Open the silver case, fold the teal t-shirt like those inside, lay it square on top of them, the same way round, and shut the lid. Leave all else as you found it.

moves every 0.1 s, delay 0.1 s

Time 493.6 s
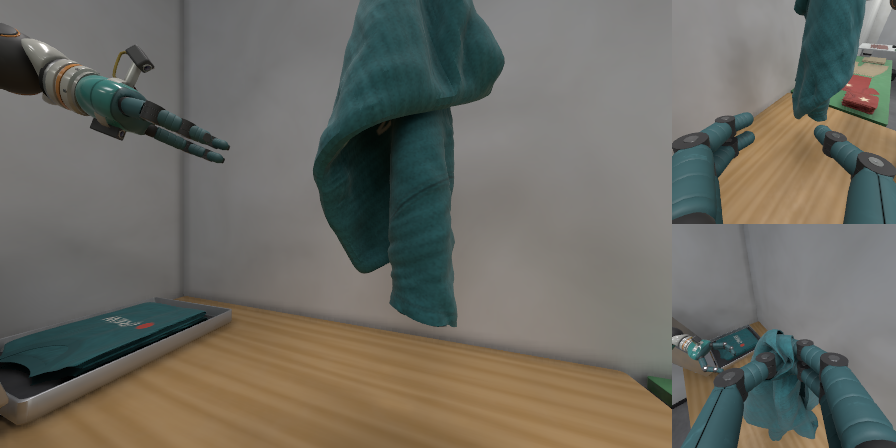C500 R527395325454541578584493554000t500494646i512505648m488503646e589436268 L454472338591535523523506403066t500542645i512459646m488459646e379490263 E502500

hold
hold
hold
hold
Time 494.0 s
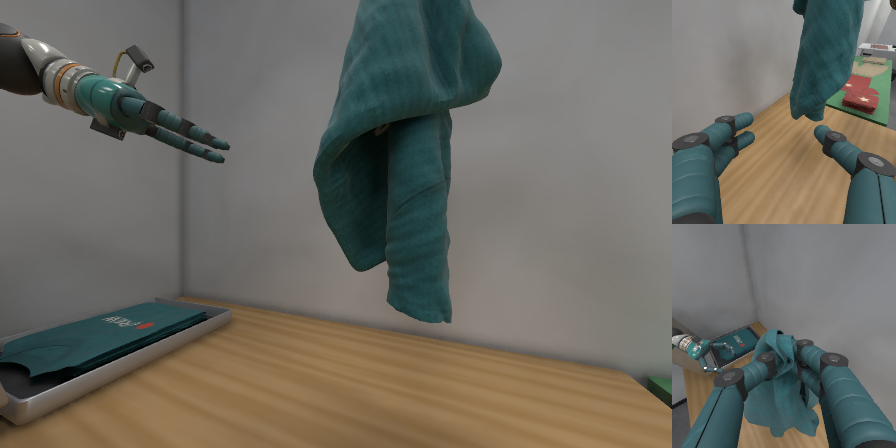C500 R527395325454541578584493554000t500494646i512505648m488503646e589436268 L454472338591535523523506403066t500542645i512459646m488459646e379490263 E502500

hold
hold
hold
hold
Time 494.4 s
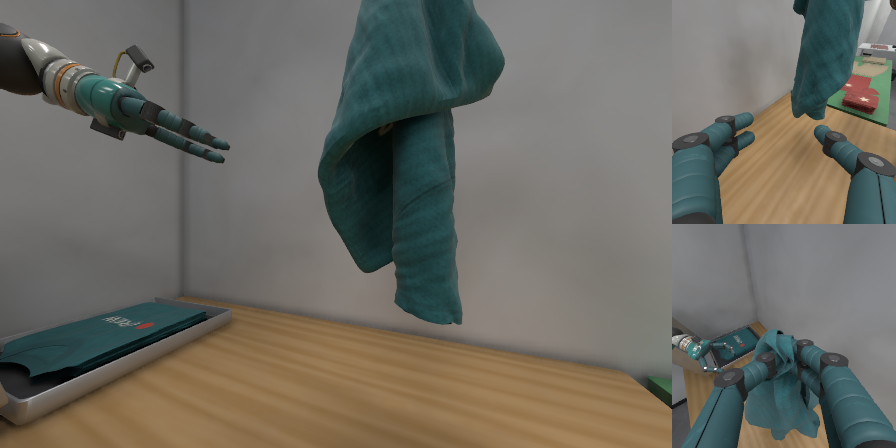C500 R527395325454541578584493554000t500494646i512505648m488503646e589436268 L454472338591535523523506403066t500542645i512459646m488459646e379490263 E502500

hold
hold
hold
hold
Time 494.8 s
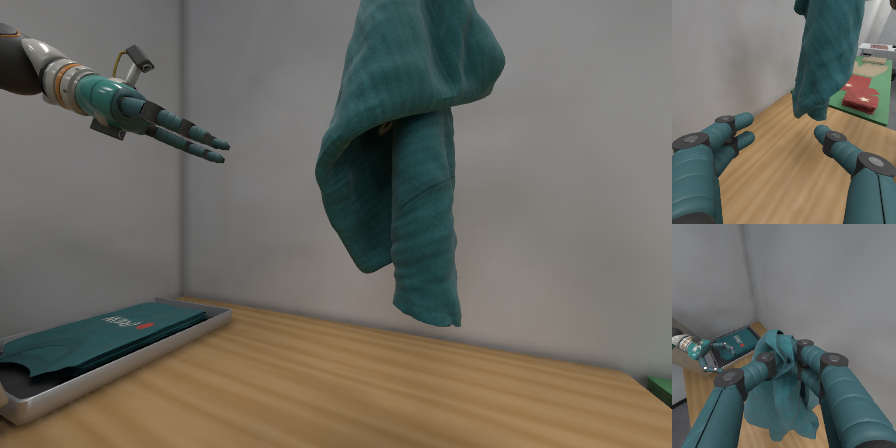C500 R527395325454541578584493554000t500494646i512505648m488503646e589436268 L454472338591535523523506403066t500542645i512459646m488459646e379490263 E502500

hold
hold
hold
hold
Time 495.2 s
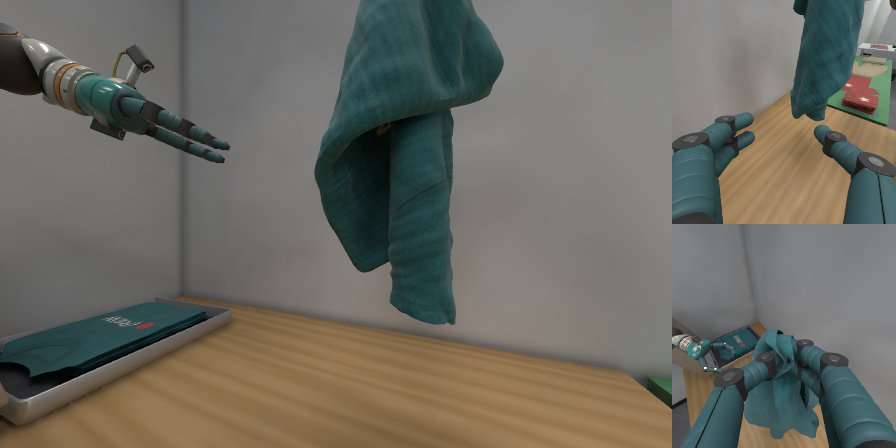C500 R527395325454541578584493554000t500494646i512505648m488503646e589436268 L454472338591535523523506403066t500542645i512459646m488459646e379490263 E502500

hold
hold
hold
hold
